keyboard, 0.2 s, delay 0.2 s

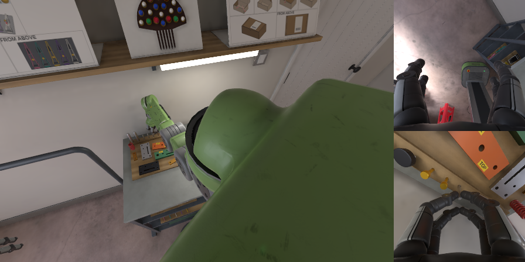R -280 752 620, -13 99 9, -56 0 -83, 2, tips 18 -8 146, 18 10 147, -18 6 145, -18 -6 145. L -627 595 -56, 0 100 0, 48 0 88, 126, tips 18 74 147, 18 -74 147, -18 -74 147, -18 74 147. Base. Head -61 51. Camera 1649, 0 78 63, 100 0 0

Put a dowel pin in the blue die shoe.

R> r3 x2
